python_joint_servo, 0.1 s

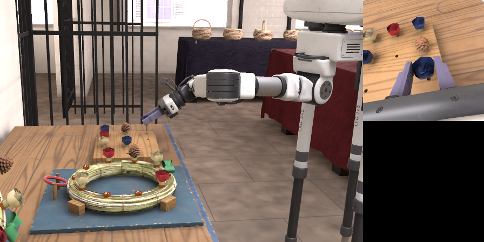R joints -14 96 99 124 146 88 -102, 692 -341 80, 81 -22 -55, -26 -97 1, 36. Torso joints 578. Base. Camera 1174 1117 482, -38 -89 -26, -92 39 2
arm.servo_j([-0.245, 1.675, 1.727, 2.162, 2.557, 1.529, -1.775])
arm.gripper.move(0.036)
torso.move(0.578)
base.move(0.000, 0.000, 0.000)

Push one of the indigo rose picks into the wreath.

arm.servo_j([-0.303, 1.737, 1.615, 2.174, 2.448, 1.521, -1.702])
arm.gripper.move(0.034)
torso.move(0.577)
